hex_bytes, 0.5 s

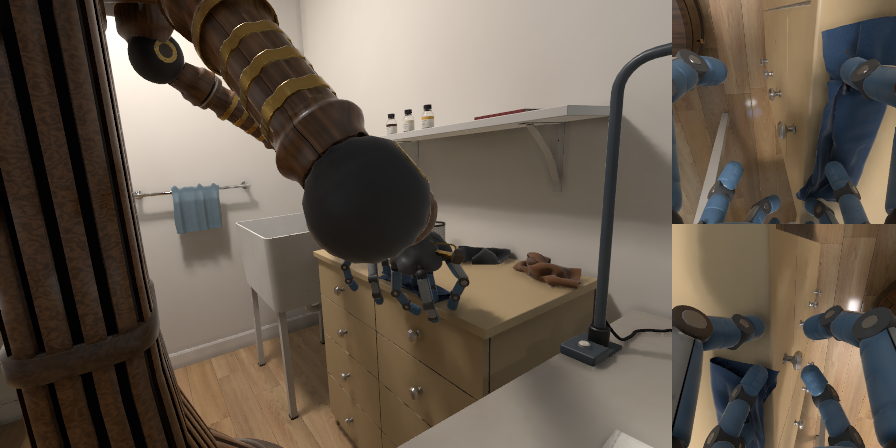R 197 334 718, 24 97 9, -94 21 28, 57, tips 0 -38 179, 38 0 178, 0 39 179, -38 0 179. L 103 325 859, 16 98 8, 26 -12 96, 139, tips 0 79 179, 79 0 179, 0 -79 179, -80 0 179. Base. Camera 494, -1 18 98, 100 7 0

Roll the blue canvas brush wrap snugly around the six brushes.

800800800800800800B4A8008008008008008008008008008008008008B484A8137EB81F6D348F800800800800800800800800800800800800800800800
